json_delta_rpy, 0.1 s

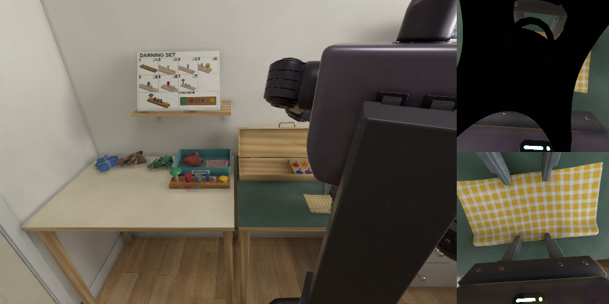R 361 6 813, 3 1 -100, 41 -91 0, 49. L 464 55 820, -28 -12 -95, -42 91 0, 48. Base. Camera -458 94 1482, 76 43 -48, 48 -88 -2

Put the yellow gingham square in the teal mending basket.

{"left": {"position": {"x": 0.0, "y": 0.3, "z": -1.2}, "rotation": {"roll": -1.4, "pitch": 3.1, "yaw": 0.5}}}
